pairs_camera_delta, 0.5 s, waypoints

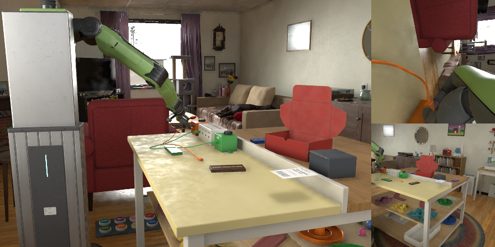R 27 19 1927, 70 62 35, -37 -10 92, 0, tips 24 46 119, 14 69 126, 6 45 63, -10 44 55. Base. Camera 387, -1 -99 -17

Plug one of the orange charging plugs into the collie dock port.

position x=-5 y=+2 z=+2 rotation rx=+1.2 ry=+1.9 rz=+3.7 thumb thumb_x=-1 thumb_y=+0 thumb_z=+0 index index_x=+1 index_y=-6 index_z=-1 middle middle_x=+0 middle_y=+0 middle_z=+0 ring ring_x=+0 ring_y=-1 ring_z=+0
